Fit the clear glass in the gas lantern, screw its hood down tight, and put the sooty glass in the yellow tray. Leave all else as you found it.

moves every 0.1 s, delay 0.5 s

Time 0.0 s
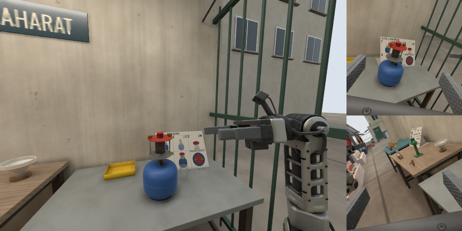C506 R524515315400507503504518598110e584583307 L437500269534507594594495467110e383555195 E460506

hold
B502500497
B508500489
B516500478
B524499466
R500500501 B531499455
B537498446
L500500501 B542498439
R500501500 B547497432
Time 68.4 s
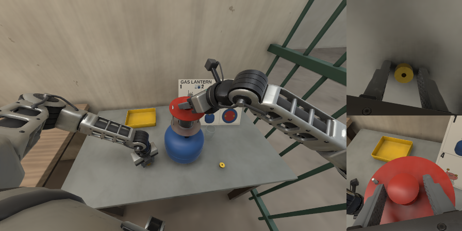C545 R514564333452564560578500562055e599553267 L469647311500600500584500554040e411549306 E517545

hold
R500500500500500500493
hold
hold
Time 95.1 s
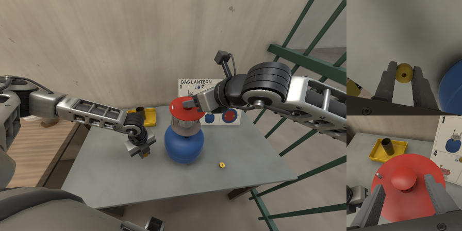C545 R520555326458565563582498557060e608538264 L469616311501600501576499565024e401532304 E517545

R545529485498471475500 L508439505499484500500e505474503
R540534487497470476500 L513441509499483500500
R534542488496469478500 L524446514500484500500
R527548490495468479500 L533454519500485500500
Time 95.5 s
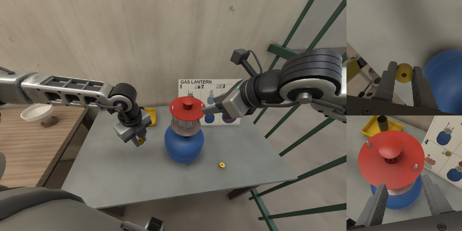C545 R536558318464576554562477575051e618532252 L469589311500600501563499578024e398523301 E517545

R519554492494468481500 L543468526500485500500
R513558494494469483500 L548483529499485500500
R508561496493470485500e490513516 L547494528500486500500
R504561496493471487500 L540502524501487499500
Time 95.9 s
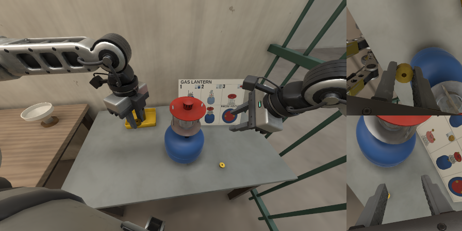C545 R555571312475589537514465593051e622533244 L473563314500600500543500590024e404512304 E517545

R502560497492471489500 L525510516501489499500
R501559497492472490500 L512516508500491499500e510503504
R501554498493477493500 L503513503e502501501
R501547498495483495500
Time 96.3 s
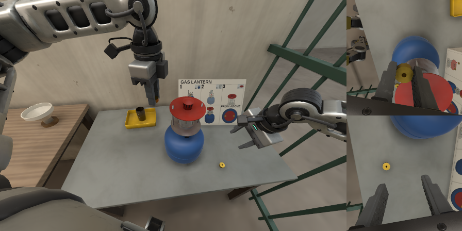C545 R562592309485596522468475591051e621537246 L489552323500600500525501597024e419506312 E517545

R501536499497490497500 L500500500501500500500
R500524499
R500511500
R500503500
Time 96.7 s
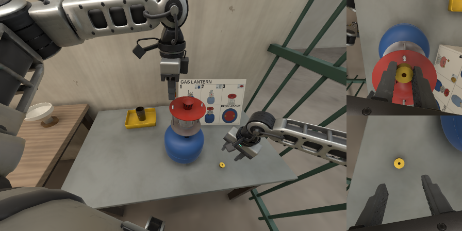C545 R563621307497600504426495567051e612547256 L501555330500600500508500600024e430506316 E517545

hold
hold
L499507500
L499513499
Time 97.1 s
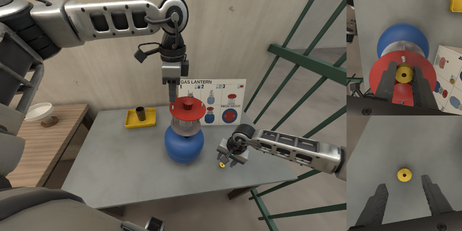C545 R564635307501600499418501558051e608552258 L501556330500600500508500600024e430506316 E517545

L499514499
L499511500
L500509500
L500509500
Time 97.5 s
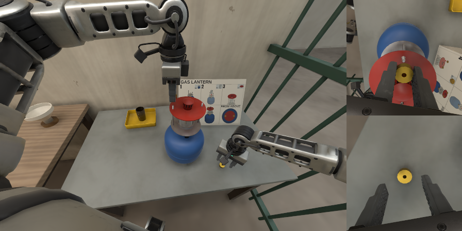C545 R564635307500600500418500558051e608552258 L501556330500600500508500600024e430506316 E517545

L500508500
L499508500499504500506
L499505500500524500500
L499502500500547501500
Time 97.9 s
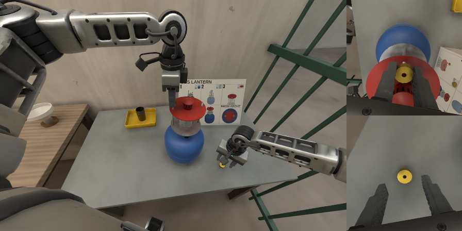C545 R564635307500600500418500558051e608552258 L501562330500600500508500600024e430508316 E517545

L499500500500558501500
L499499500500560500500
L499499500500561500500
L499499500500561501500
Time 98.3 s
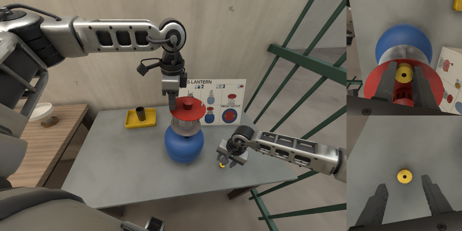C545 R563635307500600500418500558051e608552258 L501565330501600500522500598024e429511317 E517545

L499499500500561500500e499501500
L499500500500561500500
L499499499501561500500
L498499499501561500500
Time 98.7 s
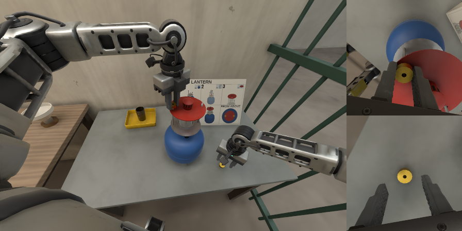C545 R563635307500600500418500558051e608552258 L501565330500600500589500546024e430513317 E517545

L498499499500561501500
L498499499500561501500
L498500499500561501500
L498500500500561501500
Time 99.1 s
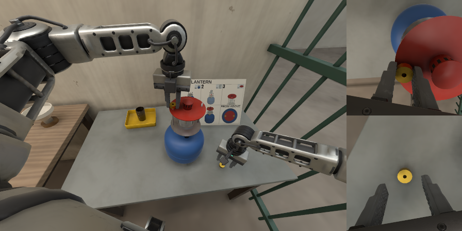C545 R563635307500600500418500558051e608552258 L501566330500600500592500460024e430515318 E517545

L498499500500561500500e500501500
L498499500500560500500
L498499500501560500500
L498499500501561500500
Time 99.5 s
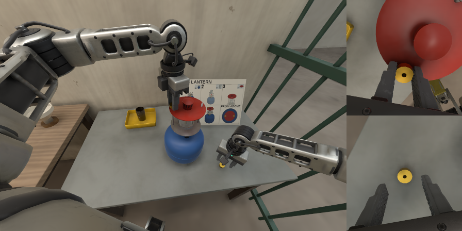C545 R563635307500600500418500558051e608552258 L501566330500600500526500404024e430517318 E517545

L498500500500561500500
L498500500500561501500
L498500500501561500500e500501500
L498500500500561500500
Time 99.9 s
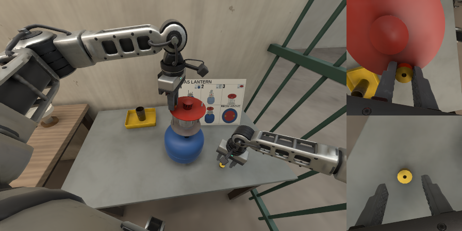C545 R563635307500600500418500558051e608552258 L501565330500600500451500413024e430518318 E517545

L498500500500560501500
L498500500500560500500
L498500501500560500500
L498500501501556501500e500500500
